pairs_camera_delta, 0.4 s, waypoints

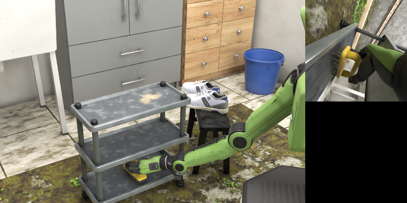R -74 281 1769, -58 -10 81, -80 27 -54, 66, tips 15 7 125, 21 88 126, 4 88 125, -12 89 122. Camera 1217, 0 -89 -45

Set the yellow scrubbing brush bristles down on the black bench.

position x=+0 y=+0 z=+0 rotation rx=-0.2 ry=+0.0 rz=-0.2 grip=-7 thumb thumb_x=+0 thumb_y=+3 thumb_z=+0 index index_x=+0 index_y=-4 index_z=+0 middle middle_x=+0 middle_y=-5 middle_z=+0 ring ring_x=+0 ring_y=-4 ring_z=+0
